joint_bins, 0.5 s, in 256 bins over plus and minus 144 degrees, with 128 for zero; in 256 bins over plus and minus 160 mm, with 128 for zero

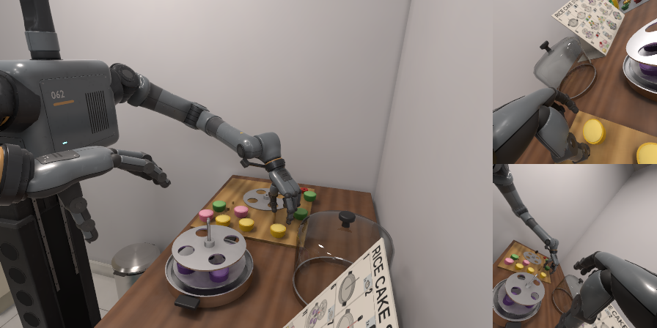R joints -7 46 35 130 109 -80 -34, 435 -290 332, 25 44 -86, 44 75 50, 96, tips 17 -13 122, 29 106 123, 6 107 125, -18 107 121. L joints 39 52 -50 95 60 -48 4, 634 168 85, 1 0 -100, -77 64 -1, 39, tips 17 -9 123, 27 -84 125, 6 -44 75, -13 -41 66. Torso joints 762. Base. Camera 705 -627 544, -22 91 -35, 97 24 1

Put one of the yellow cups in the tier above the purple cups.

128 128 128 128 128 128 128 255 128 128 128 128 128 128 128 128 128 128 128 128 126 126 125 125 125 132 128 104 128 128 128 128 128 128 128 128 128 128 128 128 129 128 128 128
